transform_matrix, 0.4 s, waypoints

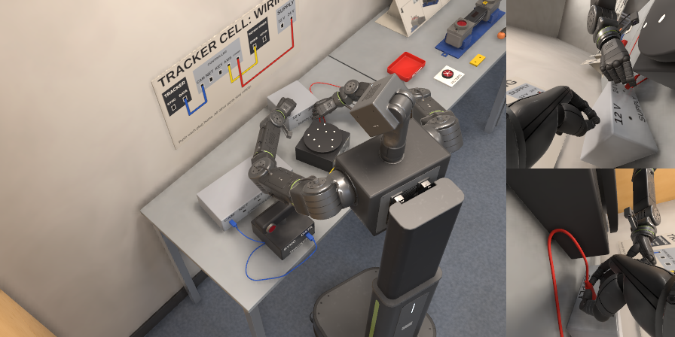R 649 -127 38, 55 23 -81, -15 97 17, 3, tips 15 28 90, 16 48 92, 5 38 53, -9 36 47, -18 35 43. L 687 -25 104, 54 -26 -80, -26 85 -45, 0, tips 8 -40 102, 18 -38 104, 5 -37 57, -9 -35 50, -18 -34 46. Base. Camera -614 643 1663, 57 -21 -79, -47 -88 -11
right matrix: -0.825 -0.147 0.545 0.649 -0.025 0.974 0.225 -0.127 -0.564 0.172 -0.808 0.038; gripper: 0.003; thumb: 0.015 0.028 0.090; index: 0.016 0.048 0.092; middle: 0.005 0.038 0.053; ring: -0.009 0.036 0.047; little: -0.018 0.035 0.043
left matrix: -0.801 -0.259 0.540 0.687 -0.453 0.852 -0.263 -0.025 -0.392 -0.455 -0.800 0.104; gripper: 0.000; thumb: 0.008 -0.040 0.102; index: 0.018 -0.038 0.104; middle: 0.005 -0.037 0.057; ring: -0.009 -0.035 0.050; little: -0.018 -0.034 0.046
base: 0.000 0.000 0.000

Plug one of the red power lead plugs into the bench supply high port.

right matrix: -0.825 -0.147 0.545 0.655 -0.025 0.974 0.225 -0.127 -0.564 0.172 -0.807 0.036; gripper: 0.000; thumb: 0.015 0.033 0.088; index: 0.016 0.043 0.090; little: -0.018 0.034 0.043
left matrix: -0.801 -0.259 0.539 0.687 -0.453 0.852 -0.263 -0.025 -0.392 -0.455 -0.800 0.104; thumb: 0.010 -0.038 0.103; little: -0.018 -0.034 0.045
